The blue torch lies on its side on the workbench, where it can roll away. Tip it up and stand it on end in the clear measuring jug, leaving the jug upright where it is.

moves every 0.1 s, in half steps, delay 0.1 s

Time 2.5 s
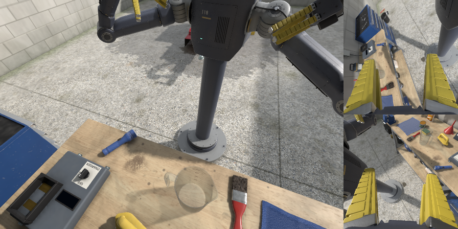C549 R477550441549563440416518450110e400584489 L581559383426565519556542572110e651597342

hold
L492500497
L477500492
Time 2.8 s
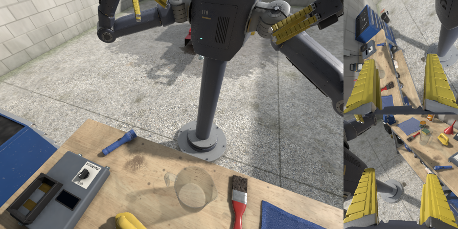C549 R477550441549563440416518450110e400584489 L581559383426565519556542572110e651597342

L450502484
L424504476
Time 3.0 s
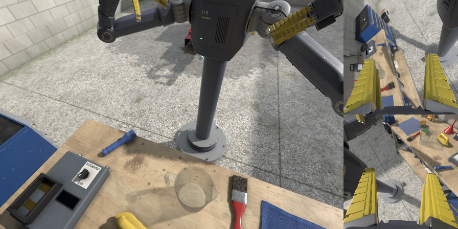C549 R477550441549563440416518450110e400584489 L578559382427565519556542572110e650597341

L407506472500498500500e436498475
L397508469502496502500e426502476
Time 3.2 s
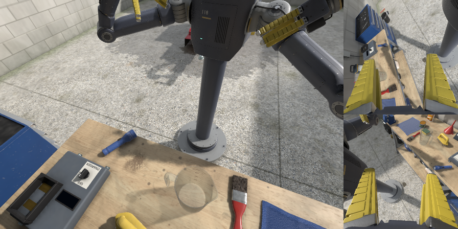C549 R477550441549563440416518450110e400584489 L569560379427565519556542572110e645596339

L395512469504488504500e426506480
L395516471506480503494e428510484
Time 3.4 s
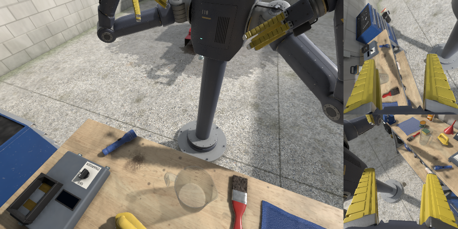C549 R477551441549563440416518450110e400583489 L558561376426565519555541573110e637596336

L397518473506474503500e429512488
L397522475508472505488
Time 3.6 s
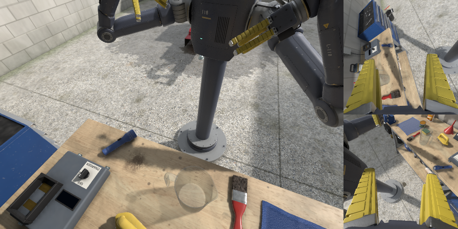C549 R477551441549563440416518450110e400583489 L547563373425564514549539578110e630597335

L399526474510470505500
L402528476510470505490
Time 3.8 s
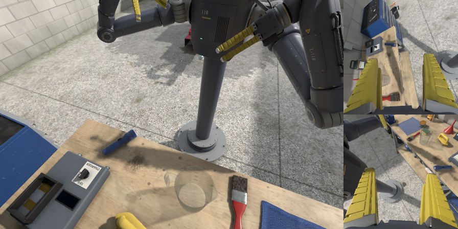C549 R477551441549563440416518450110e400583489 L536565370423563509540537584098e622598334

L402532478510470505500
L402536480510468505492e428528506
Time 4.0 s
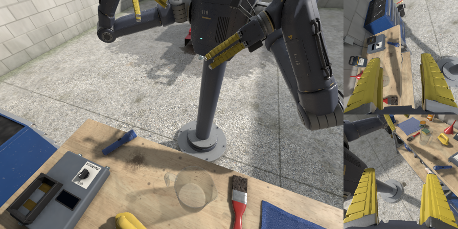C549 R477550441549563440416518450110e400583489 L526568368421562503530534589091e616600334

L404538480510468505500e427530510
L406542482510470505491e443518509
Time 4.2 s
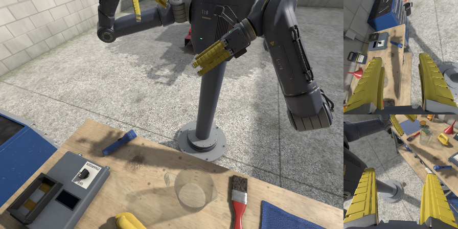C549 R477551441549563440416518450110e400583489 L515572366421561497520530593085e608602334

L406546484510470505500e462498501
L408548484508470505491e470484497
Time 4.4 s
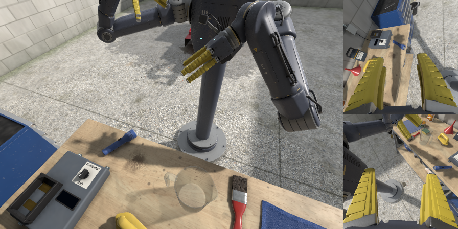C549 R477551441549563440416518450110e400583489 L505577364421560491509527596077e601604335

L410550486508470505500e467478495
L414552485510470505500e463474495
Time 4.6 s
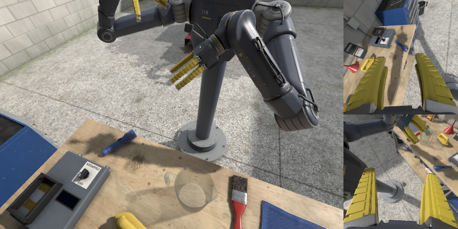C549 R477551441549563440416518450110e400584489 L496582362421559484498524597070e598603335

L419552489510472505493e473442486
L425550490510474503500e482402475
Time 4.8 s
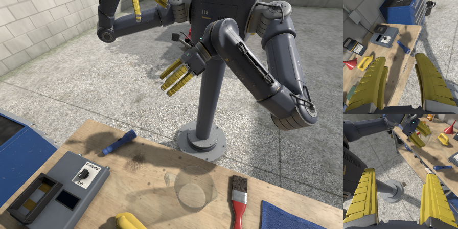C549 R477550441549563440416518450110e400584489 L487588361422559478488520597068e594600334

L433548490508476503495e480370476
L437548489508478503500e468354483
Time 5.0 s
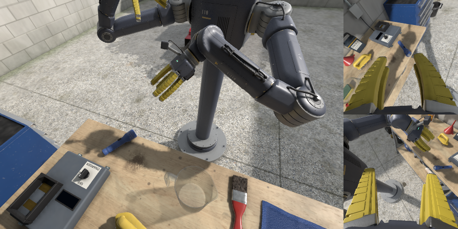C549 R477551441549563440416518450110e400584489 L479593360424559473478517596062e592590332

L437550489510478503500e450346496
L437552489510478503497e429344514
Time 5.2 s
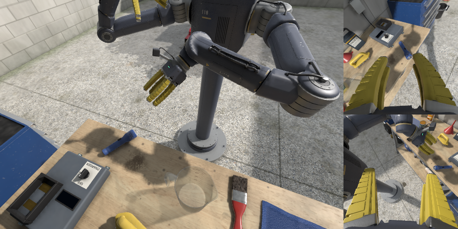C549 R477551441549563440416518450110e400583489 L472598359426559468471514595061e588575330

L435558487510476503500e407350534
L432562484510474503500e394384547
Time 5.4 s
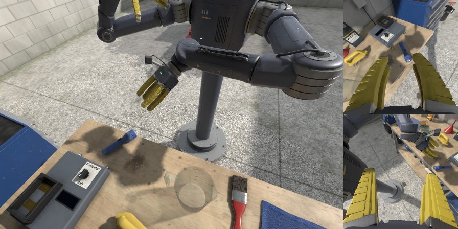C549 R477551441549563440416518450110e400583489 L465604358428559464463510592059e581559331

L430564480510472503500e392442549
L428568480510472501500e399500543
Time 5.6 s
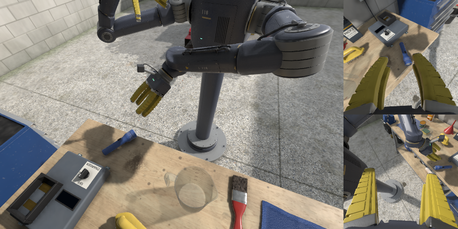C549 R477551441549563440416518450110e400583489 L458611356431559460454506588059e570547336

L424572478510476501500e413542536
L426572476508480501500e428564528
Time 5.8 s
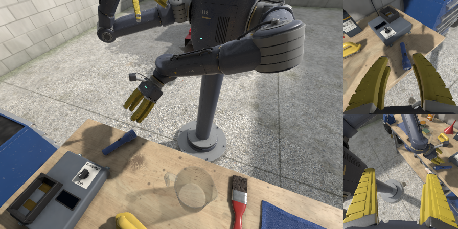C549 R477551441549563440416518450110e400583489 L450618354435561455445503584059e559546340

L436566473e446566523
L448554474502496502500e463556517
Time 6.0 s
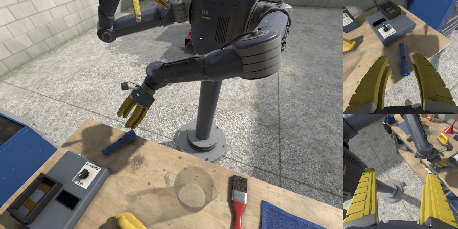C549 R477550441549563440416518450110e400583489 L442626351437562453440501580059e551552344

L464536479
L479522488
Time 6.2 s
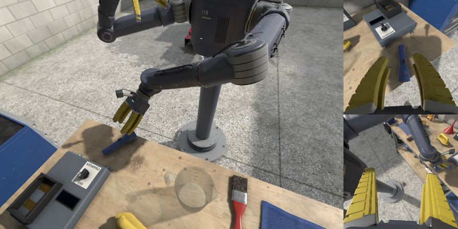C549 R477551441549563440416518450110e400583489 L437631348437562452440500580059e547558346

L492510495
hold
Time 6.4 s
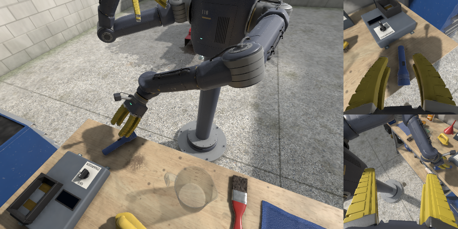C549 R477551441549563440416518450110e400584489 L435633347437562452440500580059e546561346

L498500500
hold
L496502498
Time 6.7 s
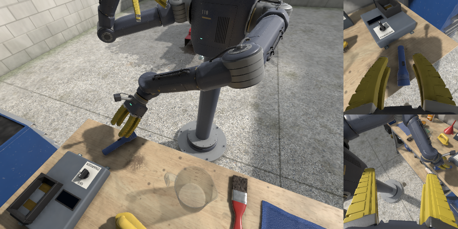C549 R477550441549563440416518450110e400584489 L435633347437562453440500580059e546562346

L489510491
L476522482
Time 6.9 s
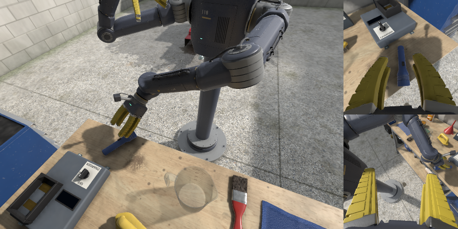C549 R477550441549563440416518450110e400584489 L435633347437562453440500580059e546562346

L459538471
L447550462
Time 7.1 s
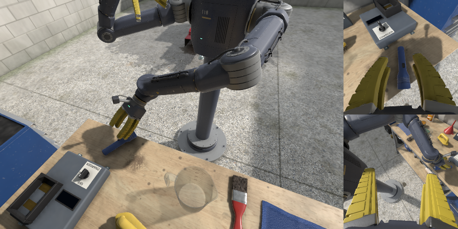C549 R477550441549563440416518450110e400584489 L433635345437562453440500580059e544564347

L442556457500498500500e461556533
L446554458e459554538
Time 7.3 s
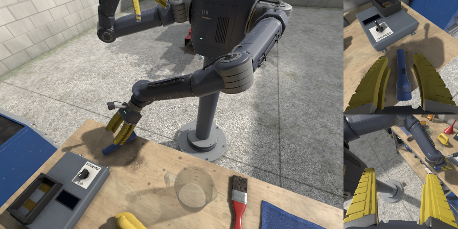C549 R477550441549563440416518450110e400584489 L427640341437562453440500580059e541570350

L453546464e463550537
L463536469
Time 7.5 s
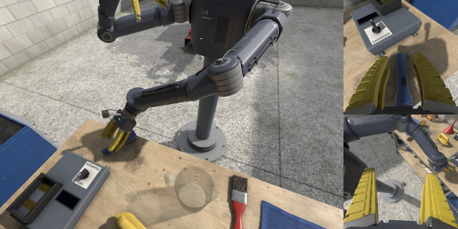C549 R477551441549563440416518450110e400584489 L421646337438562452439500579059e536576354

L474524478
L485514489
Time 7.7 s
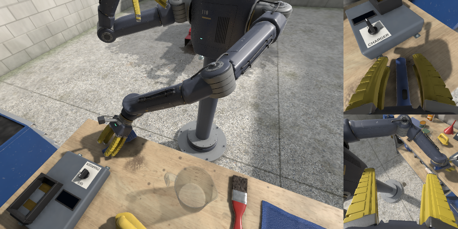C549 R477551441549563440416518450110e400584489 L417650333438562452439500579059e533580357

L494508497
L498502498
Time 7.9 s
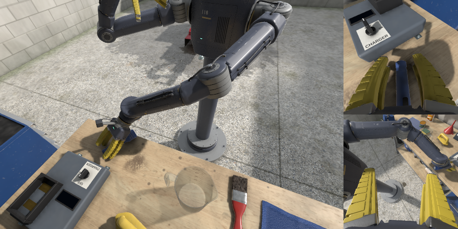C549 R477551441549563440416518450110e400584489 L415652332438562452439500579059e532583359

hold
L500498500498500500460
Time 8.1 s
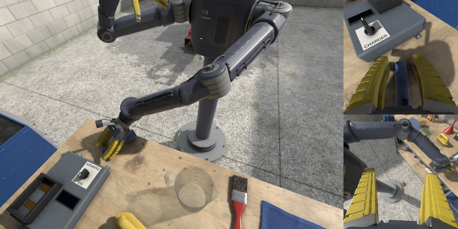C549 R477550441549563440416518450110e400584489 L415652332438562452439500579059e532583359

L500500500500500500460
L500500500500500500460
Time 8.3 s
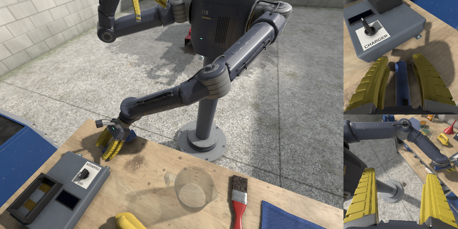C549 R477550441549563440416518450110e400584489 L415652332438561452439500579059e532583359

hold
L500500500500500500460
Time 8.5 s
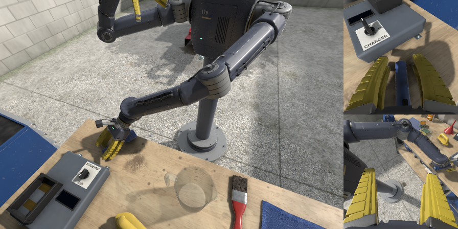C549 R477550441549563440416518450110e400584489 L415652332438562452439500579056e532583359

L500500500500500500460
L500500500500500500467
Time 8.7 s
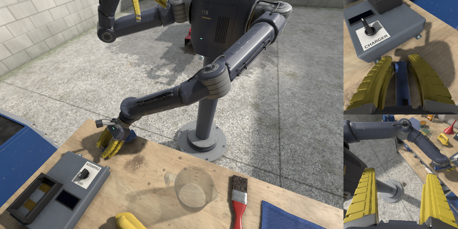C549 R477550441549563440416518450110e400584489 L415652332438562452439500579033e532583359

hold
hold
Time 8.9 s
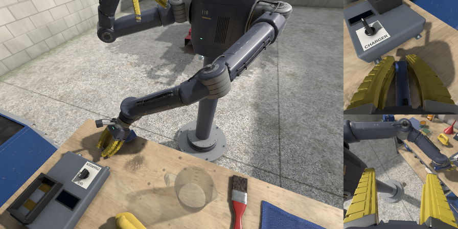C549 R477550441549563440416518450110e400584489 L415652332438562452439500579027e532583359

hold
L500490500
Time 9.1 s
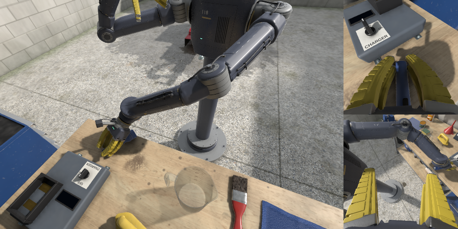C549 R477550441549563440416518450110e400584489 L415652332438562452439500579027e532583359

L500474500
L498444498
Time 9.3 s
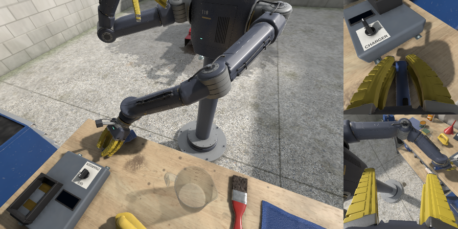C549 R477551441549563440416518450110e400584489 L415651332438562452439500579026e532582359

L498422500
L500406500e507428485
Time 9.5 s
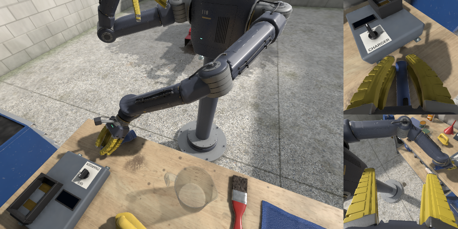C549 R477550441549563440416518450110e400584489 L415646332437561452439500579026e532579358

L500404500e507424487
L500402498e507426491
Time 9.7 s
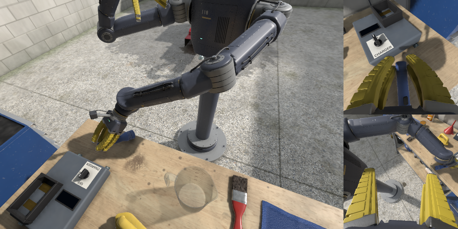C549 R477550441549563440416518450110e400584489 L415637332437561452439500579026e533572356

L502402498
L513404493
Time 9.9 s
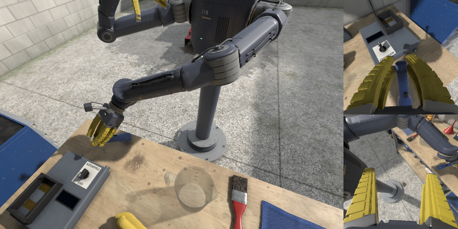C549 R477551441549563440416518450110e400584489 L415626332437561452439500579026e534564355

L529408486
L548416474
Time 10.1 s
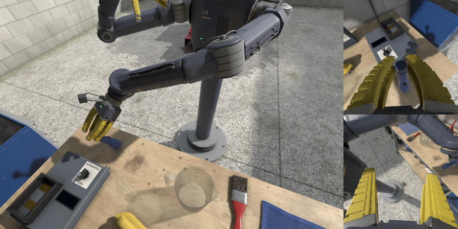C549 R477551441549563440416518450110e400584489 L416616331437561452439500579026e536557354

L562424469
L571432464498500502500e575444462
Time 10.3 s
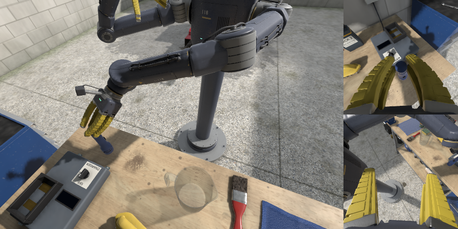C549 R477551441549563440416518450110e400584489 L421607329437561452439500579026e541550351

L577436459e581448461
L581442457498500502500e585456463
